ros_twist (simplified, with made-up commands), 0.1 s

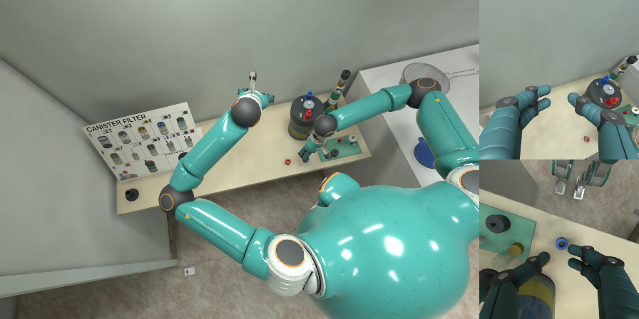R 362 -57 71, 1 1 -100, -24 97 0, 27, tips 0 -23 144, 12 21 146, -12 21 146. L 521 119 366, 65 -36 -67, -49 -87 0, 25, tips 0 22 145, 12 -20 146, -12 -20 147. Base. Camera 73 285 988, 38 -5 -93, -33 -94 -8

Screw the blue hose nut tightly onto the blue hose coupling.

right_twist: {linear: {x: -0.007, y: 0.008, z: -0.018}, angular: {x: -0.03, y: 0.02, z: 0.02}}
right_gripper: {position: 0.032}
right_thumb: {thumb_x: 0.000, thumb_y: 0.000, thumb_z: 0.000}
right_index: {index_x: 0.000, index_y: 0.029, index_z: 0.005}
right_middle: {middle_x: 0.000, middle_y: 0.029, middle_z: 0.005}
left_twist: {linear: {x: 0.000, y: 0.000, z: 0.000}, angular: {x: 0.00, y: 0.00, z: 0.00}}
left_gripper: {position: 0.025}
left_thumb: {thumb_x: 0.000, thumb_y: 0.000, thumb_z: 0.000}
left_index: {index_x: 0.000, index_y: 0.000, index_z: 0.000}
left_middle: {middle_x: 0.000, middle_y: 0.000, middle_z: 0.000}
cmd_vel: {linear: {x: 0.000, y: 0.000}, angular: {z: 0.00}}
